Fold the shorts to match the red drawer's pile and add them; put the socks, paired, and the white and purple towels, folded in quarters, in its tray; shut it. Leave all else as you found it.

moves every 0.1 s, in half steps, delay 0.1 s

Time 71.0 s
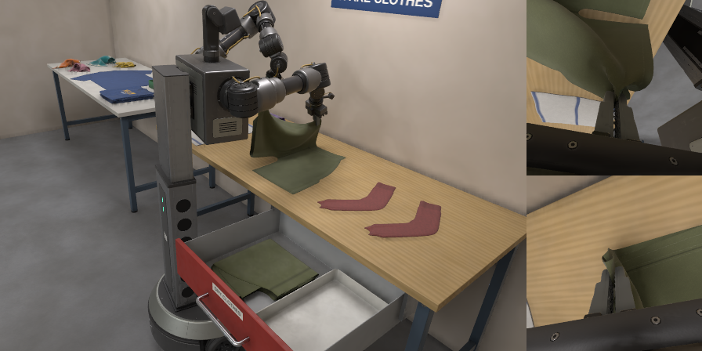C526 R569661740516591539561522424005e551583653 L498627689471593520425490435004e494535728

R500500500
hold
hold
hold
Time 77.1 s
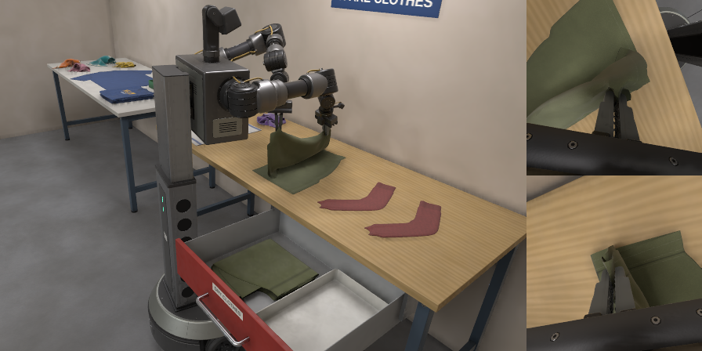C526 R580669729515592536562520424005e557587646 L516644665503600495400503509004e507556726

R483488516 L472468537508532502500
R483488516 L472472537507532504500
R483490516502500501500 L473478535506530505500
R485490517504500500500 L473480535508526506500
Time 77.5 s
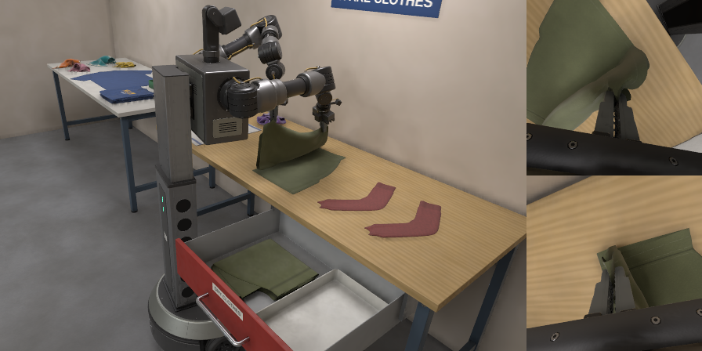C526 R576666732515592536562520424005e554585649 L510637674500600501406500534004e501547732

R485490517 L473482535512526508500e478464504
R483490516504500500500 L475482535512526508500e476460499
R482490513 L474482534512526508500
R482492513503502499500 L473484535510524507500
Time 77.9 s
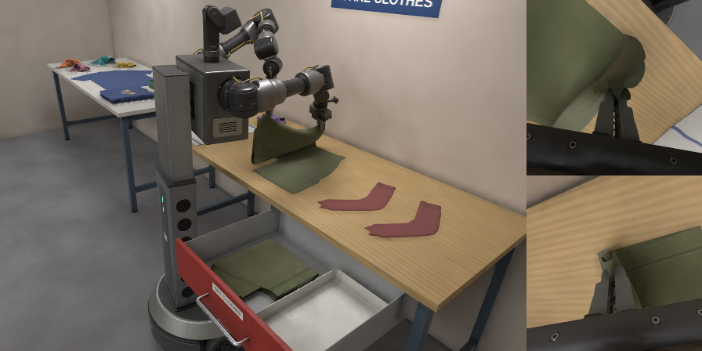C526 R574665736515591538562521424005e554585650 L505634680496600507413493549004e498542732

R483492516503502499500 L474486538511524506500
R484494519504500500500 L474488538510526507500e476468499
R483494516504500500500 L472488537512526508500e471458492
R482494513504500500500 L474490534512524508500e474466493
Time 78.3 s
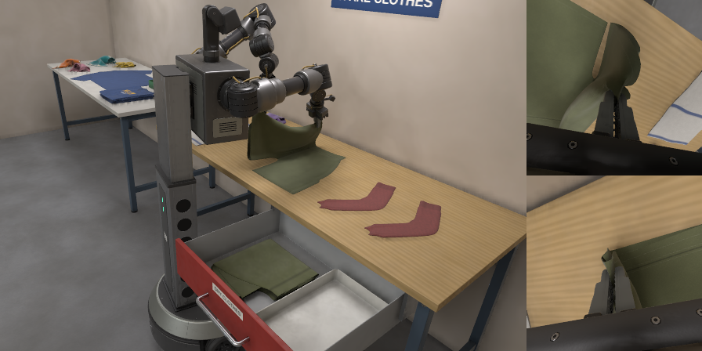C526 R570663739515590540561523424005e552584652 L500631688494599515424485563004e494536733

R482494513504500500500 L474492534512524508500
R484498514 L477494535510524507500
R490500511503500499500 L486498522507516504500
hold
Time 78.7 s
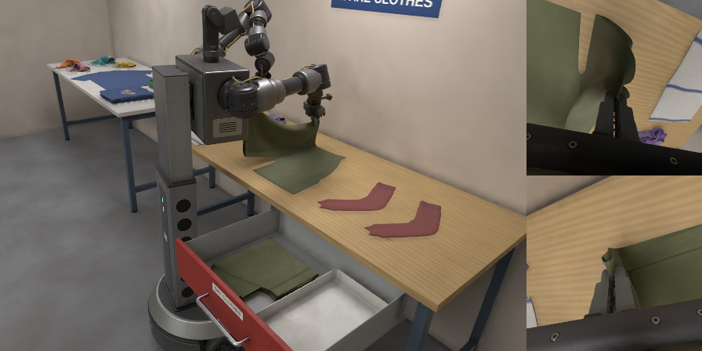C526 R566662742516589542561525425005e551585653 L495629695492597524437477574004e489531733

L498498499
hold
hold
L500500500
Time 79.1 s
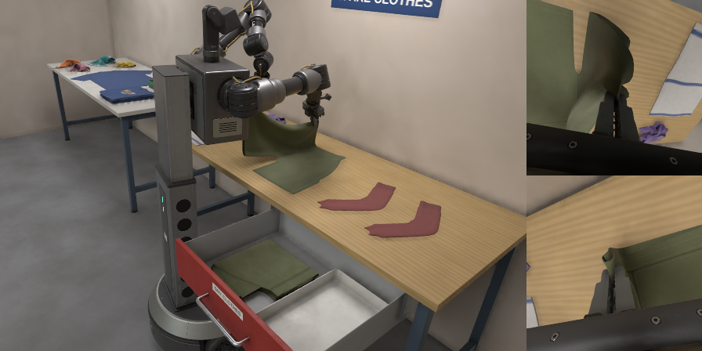C526 R566662742516589543561525425005e551585653 L494629697493596526439475575004e489531732

hold
L500500500499500502500
hold
hold
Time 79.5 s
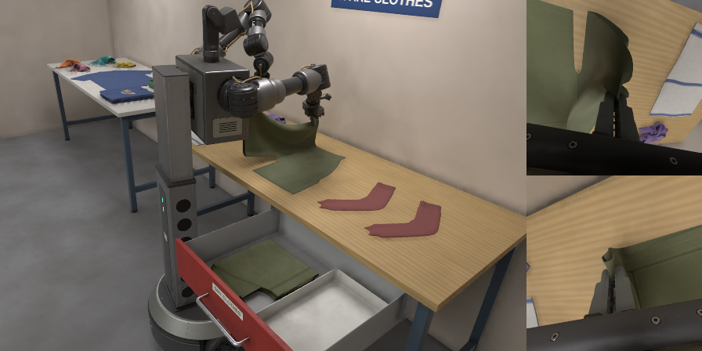C526 R566662742516589542561525425005e551585653 L494629697492596526439475575004e489531732

hold
hold
hold
hold
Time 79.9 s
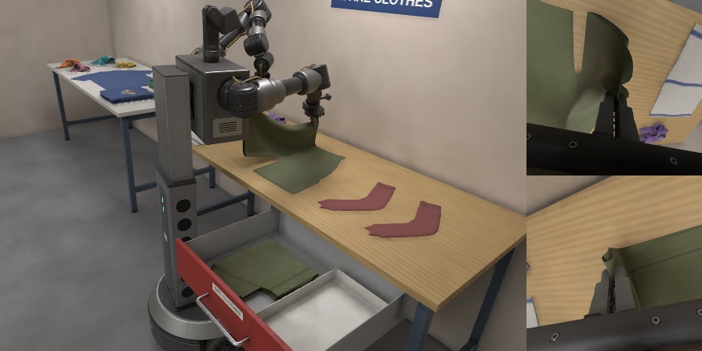C526 R566662742516589542561525425005e551585653 L494629697492596526439475575004e489531733

hold
hold
hold
hold
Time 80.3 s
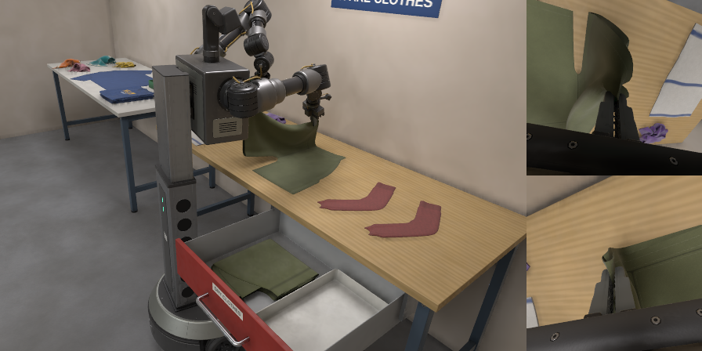C526 R566662742516589542561525425005e551585653 L494629697492596526439475575004e489531733

L488512514496498507500
R500502500 L476526528493496514500
R500504500 L474532532491496518500
R499506502 L477532527491496518500
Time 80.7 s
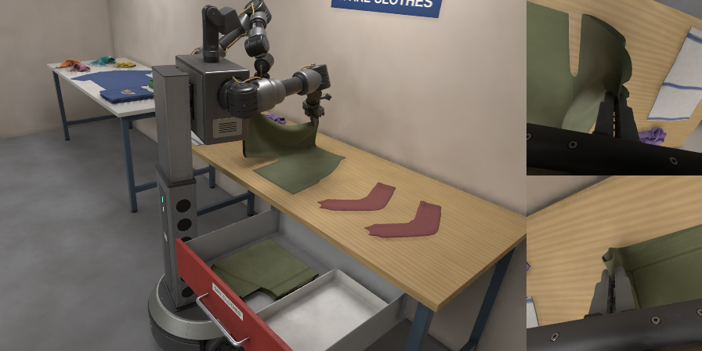C526 R566662742516589543561525425005e551585653 L492632699487596523439474575004e490534737

R500504500 L483530516491494518500
R501504498 L488530505493494517500
R502504496 L496532498496498512500
R502506496 L503532495
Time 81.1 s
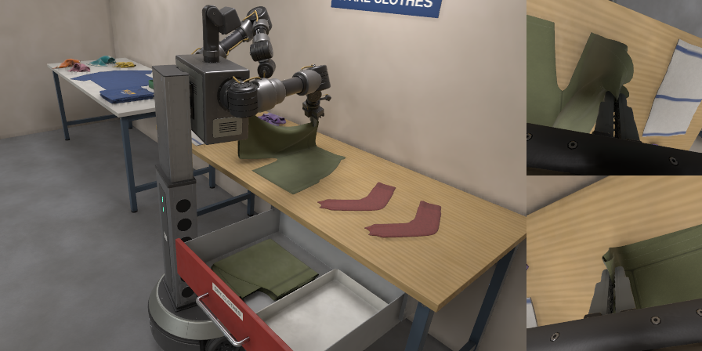C526 R566664742516589542561525425005e551586653 L488638703474595516440471574004e492543746

R505506496 L506530492501500498500
R505504496 L510524489502500496500
R504504493 L512516486501502494500
R505504491498500499500 L514510482502502492500
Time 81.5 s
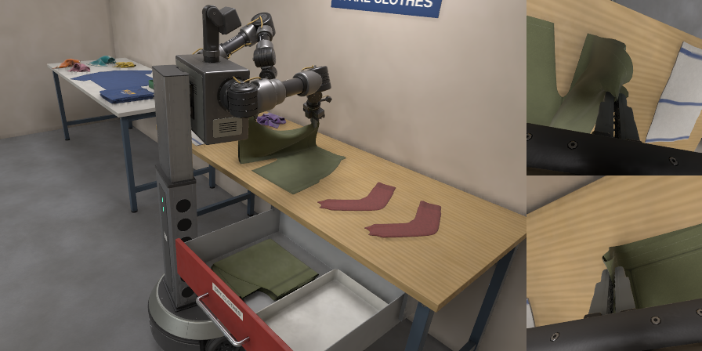C526 R567665741516589542561525425005e552586653 L489645702473595517440470574004e497548744

R509504491497500501500 L515506481502502492500
R509502491 L518506478502502492500e511494470
R509504491 L522504475502502492500
R510504489499500502500 L524504472502502492500
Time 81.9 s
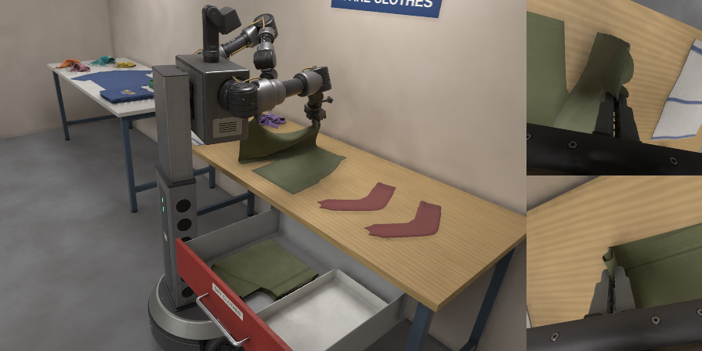C526 R568666739516590541561524425005e553587651 L493647698480596518439473574004e500548737

R513504489497500501500 L524504467502502492500
R513502489 L525504465500502491500
R514502489498500499500 L526502462500504491500
R515502488 L530502459502504492500
